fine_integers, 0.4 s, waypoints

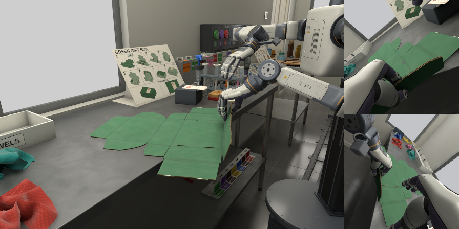R 448 103 152, 17 16 -97, 70 68 24, 96, tips 15 -13 123, 21 106 124, 4 106 126, -13 106 122, -28 105 102. L 502 269 41, 16 -6 -99, -94 28 -17, 0, tips 15 -39 124, 22 -52 126, 4 -50 124, -12 -47 121, -28 -49 110. Base. Camera 610 1141 348, 10 -94 -33, -99 -10 -2
44820,10314,15250,11792,27912,3352,9600,1475,-1251,12287,2116,10573,12421,442,10614,12561,-1290,10645,12184,-2825,10478,10198,50223,26859,4140,-18146,24369,-2151,0,1525,-3853,12423,2207,-5178,12604,434,-5032,12408,-1238,-4728,12123,-2805,-4882,10962,0,0,0

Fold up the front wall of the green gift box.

44790,10403,15266,12011,27808,3352,9563,1492,-1259,12312,2104,10525,12449,428,10533,12585,-1320,10636,12169,-2823,10488,10197,48889,25210,4140,-18067,24443,-2150,75,1571,-6561,11210,1957,-3475,11759,414,-4642,12160,-1143,-4272,11899,-2793,-4872,10958,3,1,-4
